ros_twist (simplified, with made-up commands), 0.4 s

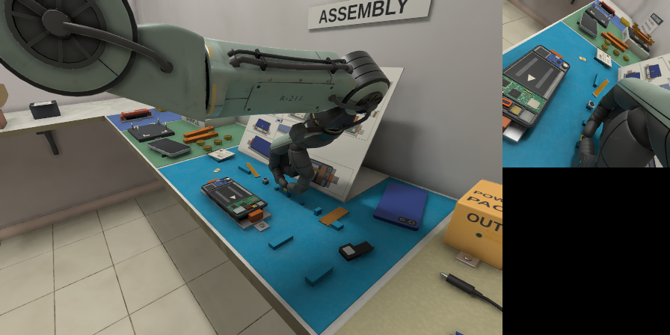R 605 167 17, 0 0 -100, -19 98 0, 0, tips 22 45 128, 25 67 131, 8 52 84, -13 48 74. Camera 374 -263 301, 29 86 -43, 94 -34 -4

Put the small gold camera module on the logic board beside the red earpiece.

twist: {linear: {x: -0.122, y: -0.050, z: 0.060}, angular: {x: 0.00, y: 0.00, z: 0.00}}
gripper: {position: 0.000}
thumb: {thumb_x: 0.000, thumb_y: 0.000, thumb_z: 0.000}
index: {index_x: 0.000, index_y: 0.000, index_z: 0.000}
middle: {middle_x: 0.000, middle_y: 0.001, middle_z: -0.012}
ring: {ring_x: 0.000, ring_y: 0.003, ring_z: -0.011}
